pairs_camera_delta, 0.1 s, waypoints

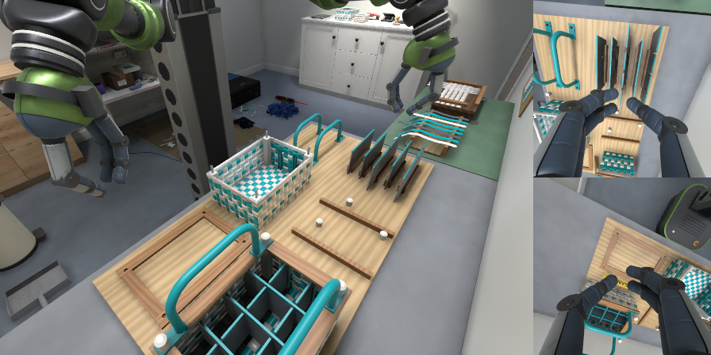R -228 4 362, 2 77 64, 17 -63 76, 12, tips 0 -15 145, 12 14 147, -12 14 147. L 317 -163 590, -5 74 67, 78 45 -44, 11, tips 0 15 145, 12 -14 146, -12 -14 146. Base. Camera 1273, -3 -77 -64

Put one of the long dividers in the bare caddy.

R: position x=+1 y=+9 z=+7 grip=+1 thumb thumb_x=+0 thumb_y=-1 thumb_z=+0 index index_x=+0 index_y=+0 index_z=+0 middle middle_x=+0 middle_y=+0 middle_z=+0 | L: position x=+1 y=+9 z=+7 rotation rx=+0.1 ry=-0.5 rz=-0.2 grip=+1 thumb thumb_x=+0 thumb_y=+0 thumb_z=+0 index index_x=+0 index_y=+0 index_z=+0 middle middle_x=+0 middle_y=+0 middle_z=+0 | base forward=+0 left=+0 turn_left=+0.0
